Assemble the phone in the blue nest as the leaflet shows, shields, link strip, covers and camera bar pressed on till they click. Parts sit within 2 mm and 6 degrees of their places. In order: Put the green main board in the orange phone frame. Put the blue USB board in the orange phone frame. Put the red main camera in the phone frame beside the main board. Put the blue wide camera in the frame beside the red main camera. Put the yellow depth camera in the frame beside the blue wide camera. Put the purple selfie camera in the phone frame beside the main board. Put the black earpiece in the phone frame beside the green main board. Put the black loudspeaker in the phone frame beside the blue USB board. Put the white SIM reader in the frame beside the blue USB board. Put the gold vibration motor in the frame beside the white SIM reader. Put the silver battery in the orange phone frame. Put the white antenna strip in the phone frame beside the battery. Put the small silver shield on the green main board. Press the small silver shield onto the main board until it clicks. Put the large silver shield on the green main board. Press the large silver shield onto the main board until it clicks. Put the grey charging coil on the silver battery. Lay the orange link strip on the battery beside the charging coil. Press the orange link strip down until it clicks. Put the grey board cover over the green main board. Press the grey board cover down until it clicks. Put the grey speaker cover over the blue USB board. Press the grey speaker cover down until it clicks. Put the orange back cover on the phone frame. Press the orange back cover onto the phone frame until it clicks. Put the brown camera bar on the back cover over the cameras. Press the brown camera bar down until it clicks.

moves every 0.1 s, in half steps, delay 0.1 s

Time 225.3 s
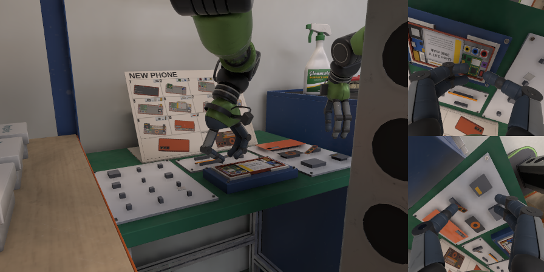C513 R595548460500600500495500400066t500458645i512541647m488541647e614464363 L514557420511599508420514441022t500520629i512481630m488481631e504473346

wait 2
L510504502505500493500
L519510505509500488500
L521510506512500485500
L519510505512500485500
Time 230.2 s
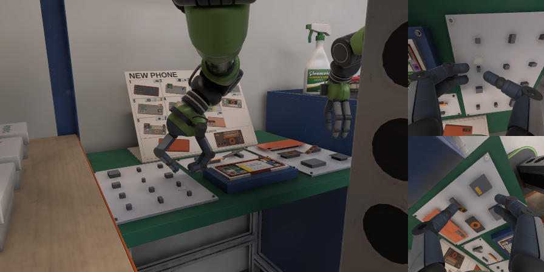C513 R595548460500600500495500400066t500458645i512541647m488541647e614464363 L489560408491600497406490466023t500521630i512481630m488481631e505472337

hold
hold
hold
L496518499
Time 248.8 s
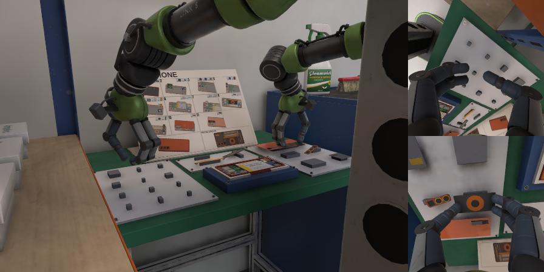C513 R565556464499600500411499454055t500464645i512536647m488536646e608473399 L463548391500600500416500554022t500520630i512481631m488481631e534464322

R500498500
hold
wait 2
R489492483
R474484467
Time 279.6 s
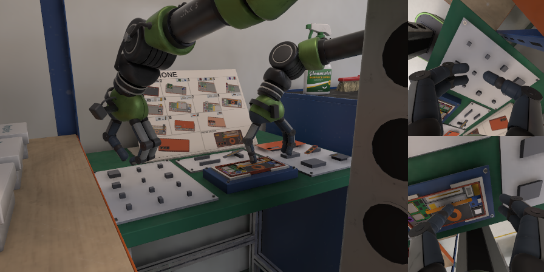C513 R543557433513599505593486533082t500450645i512549646m488549646e621471392 L463548391500600500416500554022t500520630i512481631m488481631e534464323

R501472498
R501476498
R500484500
hold
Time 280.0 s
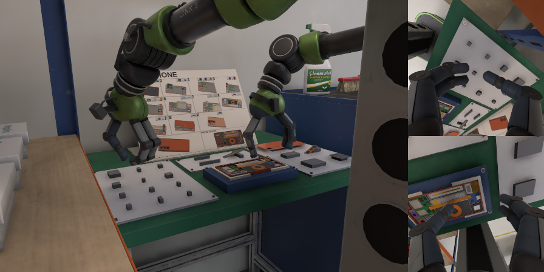C513 R543553433513599505593486533082t500450645i512549646m488549646e622471392 L463548391500600500416500554022t500520630i512481631m488481631e534464323

R500496500
hold
hold
R500508500
R500516500
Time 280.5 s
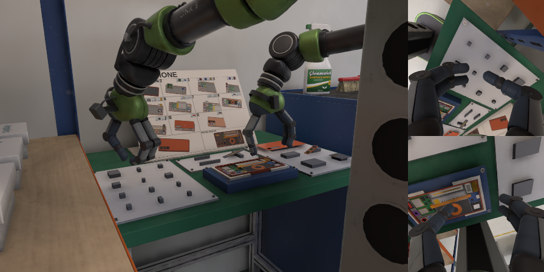C513 R543552433513599505593486533082t500450645i512549646m488549646e622471392 L463548391500600500416500554022t500520630i512481631m488481631e534464322

R500520500
R500520500
R500520500
R500518500
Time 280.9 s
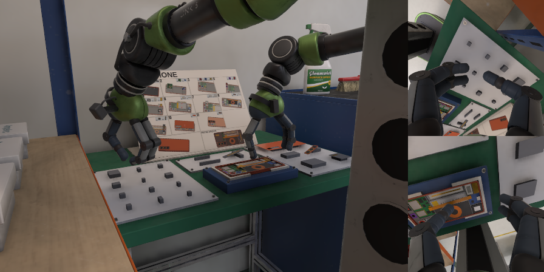C513 R543554433513599505593486533082t500450645i512549646m488549646e621471392 L463548391500600500416500554022t500520630i512481631m488481631e534464322

R500516500
R500514500
R500514500
R503516499
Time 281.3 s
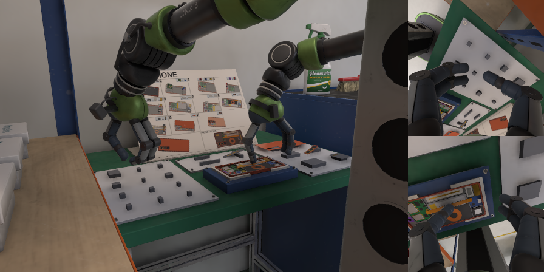C513 R543557433513599505593486533081t500450645i512549646m488549646e620471393 L463548391500600500416500554022t500520630i512481631m488481631e534464322

R503520499
R504522500
R504522500t500497501
R506520500t500496501
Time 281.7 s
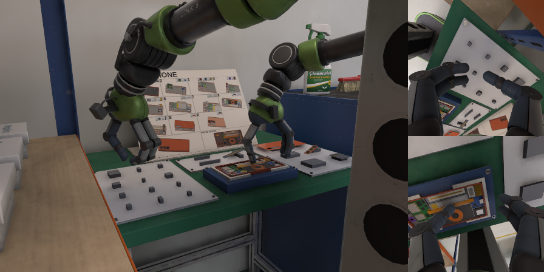C513 R542558433511599505593488534079t500453645i512549646m488549646e620471392 L464548391500600500416500554022t500520630i512481631m488481631e534464323

R506512500t500495501
R506504500t500494501
R506496500t500494501
R504488500t500494501
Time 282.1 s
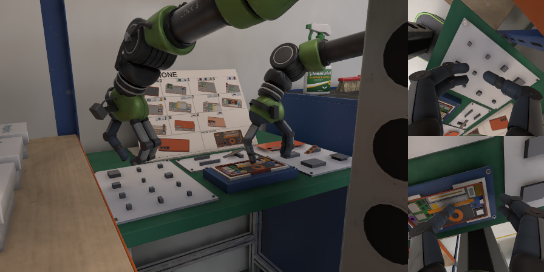C513 R542558433510599504594489534079t500453645i512549646m488549646e621471392 L464548391500600500416500554022t500520630i512481631m488481631e534464323

R503480499
R500470500t500498500
R501470498t500502499
R503476499
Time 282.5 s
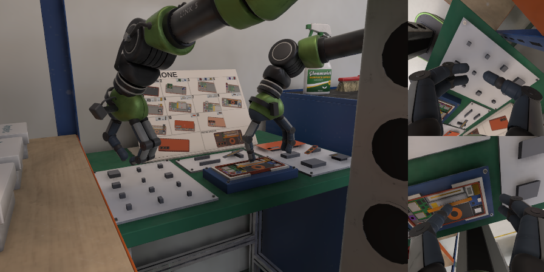C513 R543555433513599505593486533085t500447646i512549646m488549646e621471392 L463548391500600500416500554022t500520630i512481631m488481631e534464322

R502484501t500503500
hold
R500496500
hold
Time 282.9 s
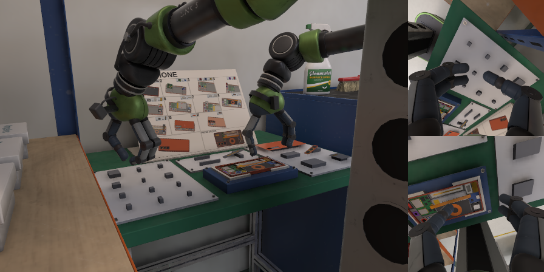C513 R543552433513599505593486533082t500450645i512549646m488549646e622471392 L463548391500600500416500554022t500520630i512481631m488481631e534464322

hold
R514506507499500502500
R530512516
R538514518
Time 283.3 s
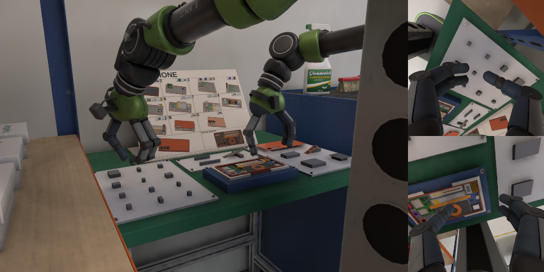C513 R544552434513599505593486533081t500450646i512549646m488549646e622471391 L463548391500600500416500554022t500520630i512481631m488481631e534464322

R536514518
R534512517
R533514519
R525516514
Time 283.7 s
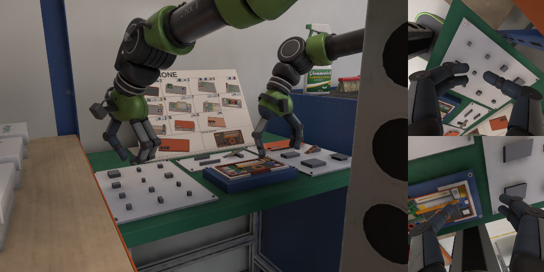C513 R550554437512599505593487533081t500450646i512549646m488549646e622470388 L463548391500600500416500554022t500520630i512481631m488481631e534464322

R514518507
R506516502
R502512501
R500508500
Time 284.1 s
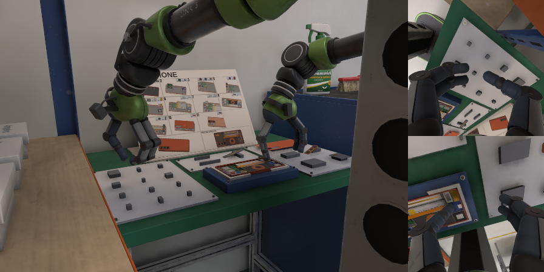C513 R552557438513599505593487533081t500450646i512549646m488549646e622470387 L463548391500600500416500554022t500520630i512481631m488481631e534464322

hold
R501504498t500499500
R503504497
R503504497499500497500
hold
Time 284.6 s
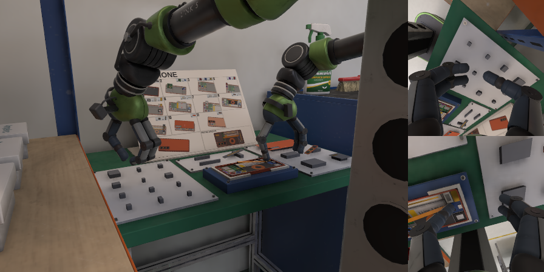C513 R552557438512599505593487533081t500451646i512549646m488549646e622470387 L463548391500600500416500554022t500520630i512481631m488481631e534464323

R501498496
R500492496
R494480493t500499500
R482470491
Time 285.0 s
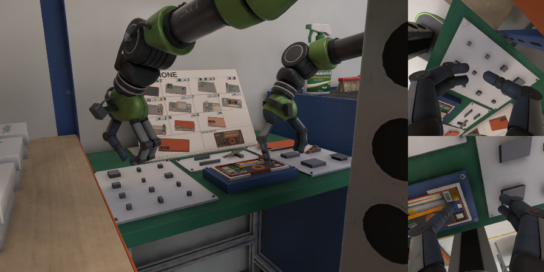C513 R552557438513599504593487533082t500450646i512549646m488549646e622470387 L463548391500600500416500554022t500520630i512481631m488481631e534464323

R464470482
R450476473
R447484471
R452492474
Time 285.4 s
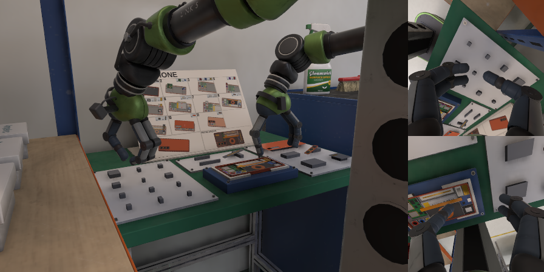C513 R546552435513599504593486534082t500450646i512549646m488549646e622470389 L463548391500600500416500554022t500520630i512481631m488481631e534464322

R455496477
R455498477
R466498483
hold
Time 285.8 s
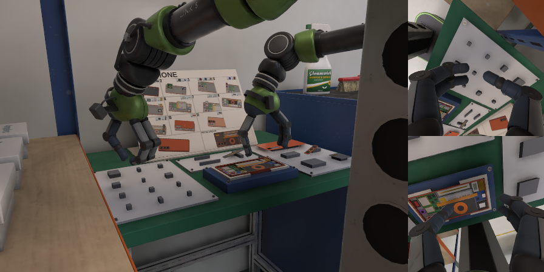C513 R539552431513599504593486534082t500450646i512549646m488549646e621471393 L463548391500600500416500554022t500520630i512481631m488481631e534464322

R493500495
hold
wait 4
R502500501
hold
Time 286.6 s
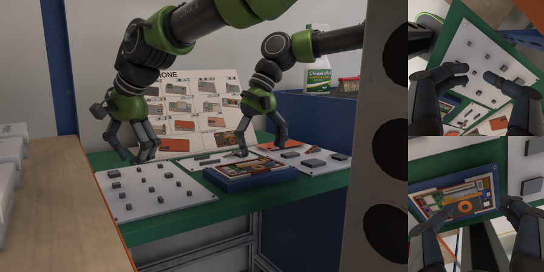C513 R537552430513599504593486534082t500450646i512549646m488549646e620472395 L463548391500600500416500554022t500520630i512481631m488481631e534464322

hold
R500500500
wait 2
R511506504
R520510510
R526514512
R526512512502500501500
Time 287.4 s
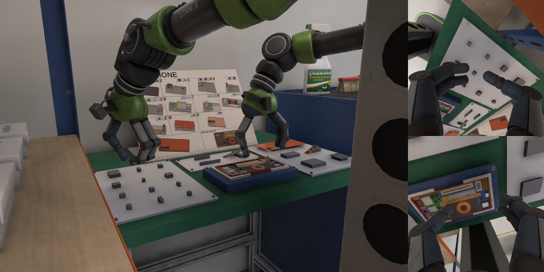C513 R538552431513599504593486534082t500450646i512549646m488549646e620472394 L463548391500600500416500554022t500520630i512481631m488481631e534464323

R526512512
R524512509
R517516506
R509518504
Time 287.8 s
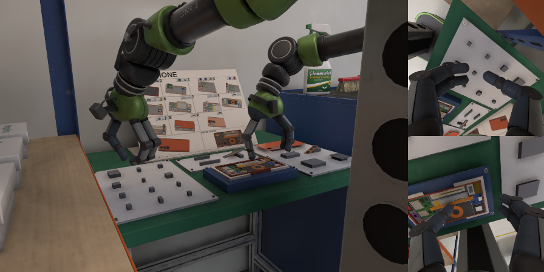C513 R543555433513599505593486533082t500450646i512549646m488549646e621471392 L463548391500600500416500554022t500520630i512481631m488481631e534464323

R504516501
R502514501
R500512500
R500516500
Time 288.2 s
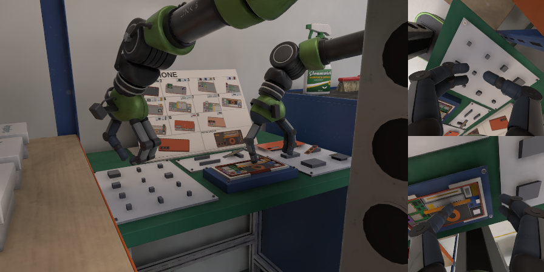C513 R544557433513599505593487534082t500450645i512549646m488549646e621471392 L463548391500600500416500554022t500520630i512481631m488481631e534464322

R502522501
R502526501
R504524501
hold
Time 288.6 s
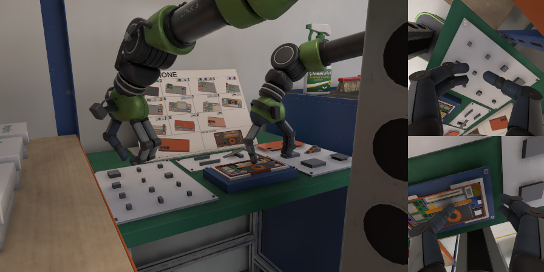C513 R543558433510599504593489534079t500453645i512549646m488549646e621471392 L464548391500600500416500554022t500520630i512481631m488481631e534464323

R506512502t500496501
R506502502t500495501
R506494502
R502486501t500496501
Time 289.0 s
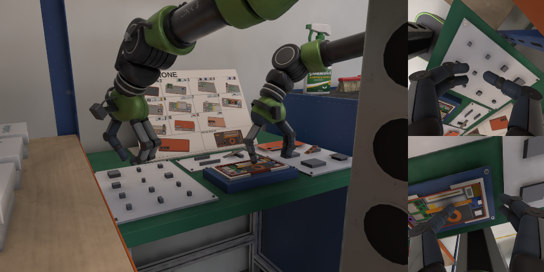C513 R543558433509599504593490534080t500452645i512549646m488549646e621471391 L464548391500600500416500554022t500520630i512481631m488481631e534464323

R493476495t500497501
R484468492t500499500
R481470489t500502500
R479478488
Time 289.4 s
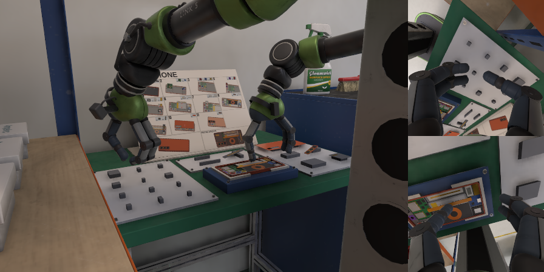C513 R542555433512599505593487534084t500448646i512549646m488549646e621471392 L463548391500600500416500554022t500520630i512481631m488481631e534464322

R475486486
R473492486
R481496489
hold
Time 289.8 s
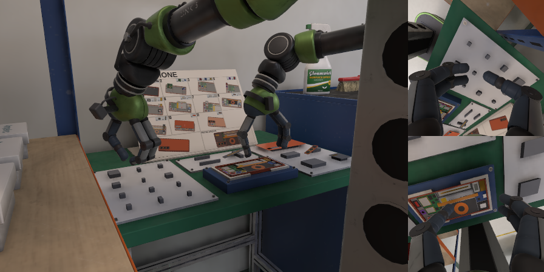C513 R539552431513599505593486534082t500450646i512549646m488549646e621471394 L463548391500600500416500554022t500520630i512481631m488481631e534464322

R497498497
hold
hold
hold
R521504508t500503499i500495500m500495500
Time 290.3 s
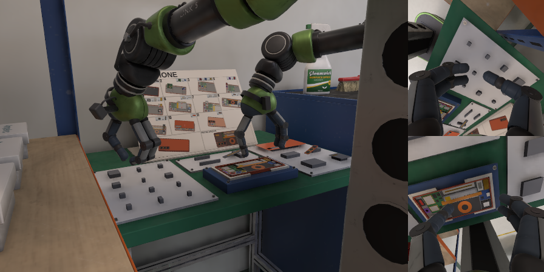C513 R537552430513599505593486534082t500450646i512549646m488549646e620472395 L463548391500600500416500554022t500520630i512481631m488481631e534464322

R542508518t500511499i500487500m500487500
R576510531497498501500t500512500
R600508540497496503500t500513500i500488500m500488500
R621506547495490507500t500512500i500488500m500488500
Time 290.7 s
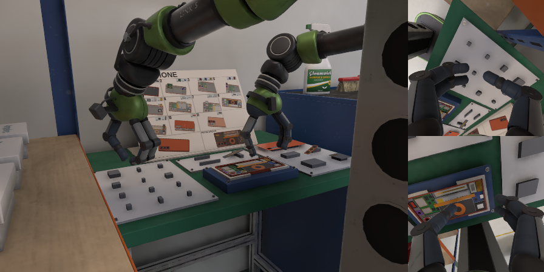C513 R543553433513599504593487534064t500458645i512539646m488539646e622471392 L463548391500600500416500554022t500520630i512481631m488481631e534464322

R632504552496486509500t500512500i500488500m500488500
R640502554496484511500t500505500i500497500m500497500
R641500557496484511500t500509498i500493499m500493499
R641500557496484509500t500503500i500497500m500497500
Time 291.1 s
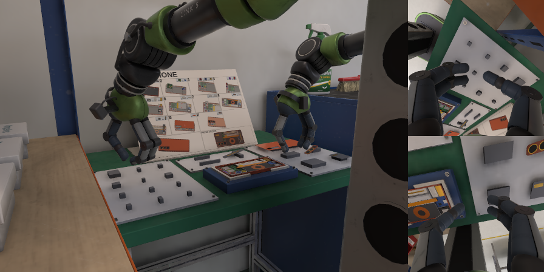C513 R563554441507600502591492540039t500471645i512528647m488527646e620469379 L464548391500600500416500554022t500520630i512481631m488481631e534464323

R639500556497486507500t500507499i500494499m500494499
R629500550498490506500t500518494i500485496m500485496
R616502544497494501500t500503500i500497500m500497500
R591502536t500510497i500491498m500491498
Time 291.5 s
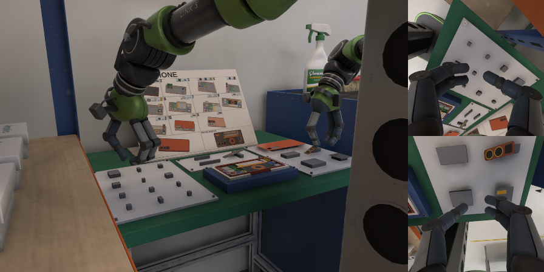C513 R586554450501600501588499547024t500480644i512521645m488521645e605470377 L463548391500600500416500554022t500520630i512481631m488481631e534464322

R569502526t500490504i500506503m500507503
R543506516t500492503i500505502m500506502
R522510508t500491503
R507510503
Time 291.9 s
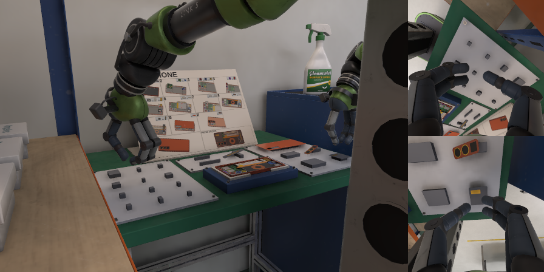C513 R598554455500600500588500548024t500479645i512520646m488520646e600471383 L463548391500600500416500554022t500520630i512481631m488481631e534464322

R502508501
Ri500501500
hold
hold
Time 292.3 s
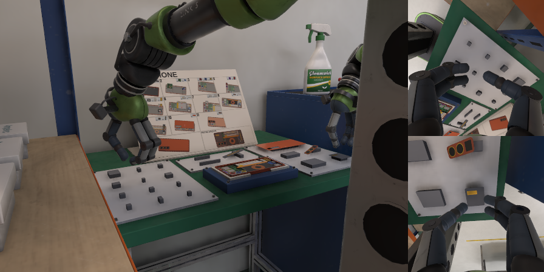C513 R599556456501600500588499548030t500476646i512522647m488523647e600471384 L463548391500600500416500554022t500520630i512481631m488481631e534464322

R498518499
R498534499502498501500
R498540499
R500534500
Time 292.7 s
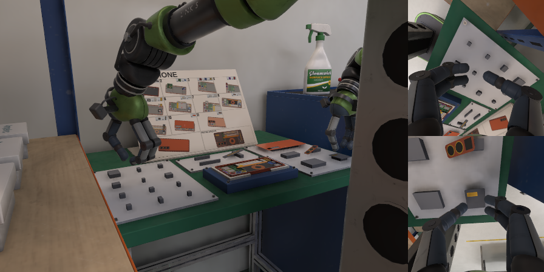C513 R599559456501600500587499549030t500476646i512523647m488523647e601472385 L463548391500600500416500554022t500520630i512481631m488481631e534464322

R500524500
R500518500
hold
R501506498
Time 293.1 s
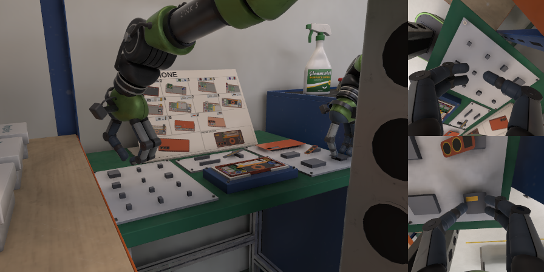C513 R599563456501600501587499549030t500476646i512523647m488523647e601472386 L463548391500600500416500554022t500520630i512481631m488481631e534464322

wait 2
Rt500504500i500496500m500496500
Rt500505500i500495500m500495500
hold
Rt500506500i500494500m500494500
Rt500503499i500497499m500497499
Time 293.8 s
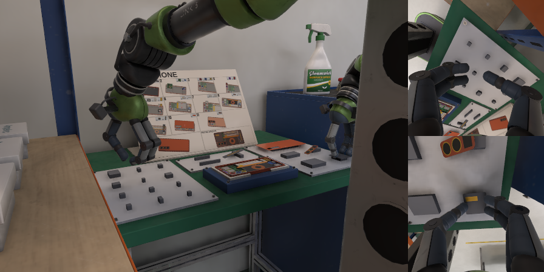C513 R599563456501600501587499549027t500477646i512522647m488522647e601472386 L463548391500600500416500554022t500520630i512481631m488481631e534464323

Rt500506498i500495498m500495498
Rt500506498i500495498m500494498
R499502497
R499494497i500495499m500495499
R501486498
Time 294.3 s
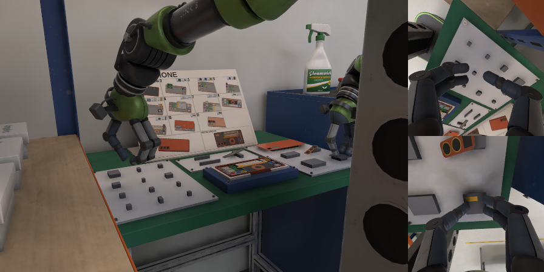C513 R599563456501600501587499549022t500481645i512520646m488520646e601472386 L463548391500600500416500554022t500520630i512481631m488481631e534464323

R501478498
R501470498
R500466500
R500470500
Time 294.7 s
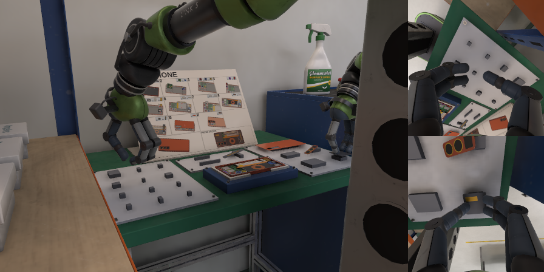C513 R599560456501600501587499549022t500480645i512520647m488520647e601472385 L463548391500600500416500554022t500520630i512481631m488481631e534464322

R500478500
R501486498
hold
hold
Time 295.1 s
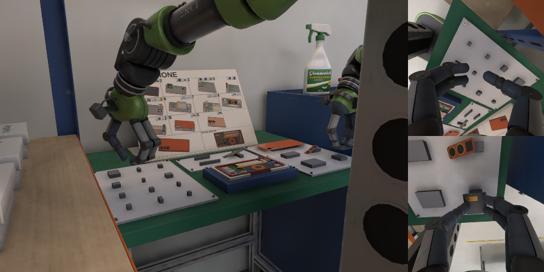C513 R599556456501600501587499549022t500480645i512520647m488520647e600471384 L463548391500600500416500554022t500520630i512481631m488481631e534464322

hold
hold
R478490492
R453482482
R416478467
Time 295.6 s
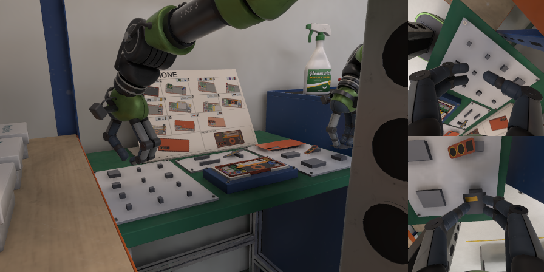C513 R599556455501600501587499549022t500480645i512520647m488520647e601471383 L463548391500600500416500554022t500520630i512481631m488481631e534464322

R389480454500502500500
R364488442
R349492437498502499500
R341498434497502501500
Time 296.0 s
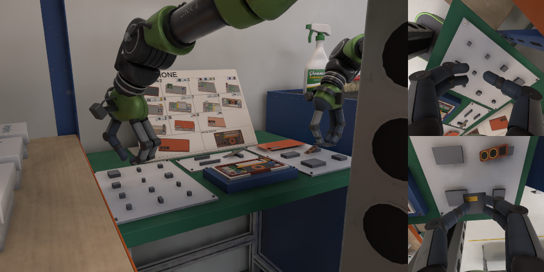C513 R582552449502600501587498548022t500480645i512520647m488520647e607469376 L463548391500600500416500554022t500520630i512481631m488481631e534464323

R337498433497504501500
R335500432497504503500
R335500434497504503500
R335500434
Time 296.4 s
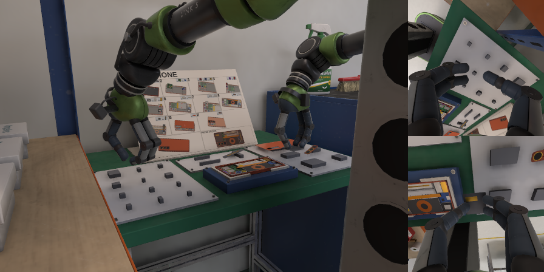C513 R556552439504600500588497547022t500480645i512520647m488520647e620470382 L463548391500600500416500554022t500520630i512481631m488481631e534464323

R337500433497502503500
R349502437
R367506444
R395510456
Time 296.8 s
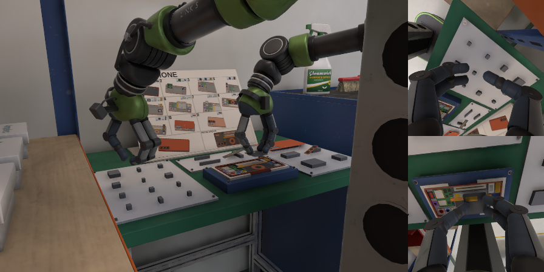C513 R530552428504600499589497546022t500480645i512520647m488520647e616472396 L463548391500600500416500554022t500520630i512481631m488481631e534464322

R422512469
R454514481
R480514490
R493512495
